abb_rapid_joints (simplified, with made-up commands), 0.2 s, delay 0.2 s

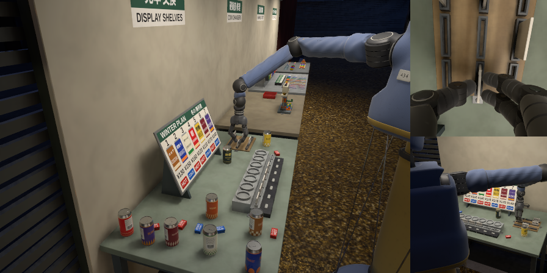R joints 68 89 -99 91 -59 -1 -48, 483 -824 58, 0 0 -100, -76 65 0, 8, tips 0 -15 175, 15 15 177, -15 15 177. Torso joints 905. Base. Camera 1285 725 797, -32 -87 -38, -94 35 -1
MoveAbsJ [68.2,88.9,-98.5,91.0,-59.4,-1.4,-47.6], v10, fine, tool0;
g_MoveTo 7.8;
Set_thumb [0.0,-15.1,175.2];
Set_index [15.2,15.0,177.2];
Set_middle [-15.2,15.4,177.2];
Set_torso [904.7];
Set_base [0.0,0.0,0.0];

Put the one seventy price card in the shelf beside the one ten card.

MoveAbsJ [68.2,89.0,-98.6,91.0,-59.3,-1.5,-47.6], v10, fine, tool0;
g_MoveTo 2.0;
Set_thumb [0.0,-13.1,176.6];
Set_index [15.2,11.4,178.4];
Set_middle [-15.2,11.9,178.4];
